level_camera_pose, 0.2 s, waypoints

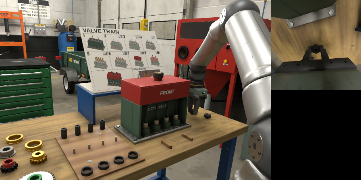R 289 338 910, 0 100 0, -41 0 91, 29. Base. Camera 366, 1 26 97, 100 -4 0
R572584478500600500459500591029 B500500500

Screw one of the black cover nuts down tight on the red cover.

R567564475500600500443500582000
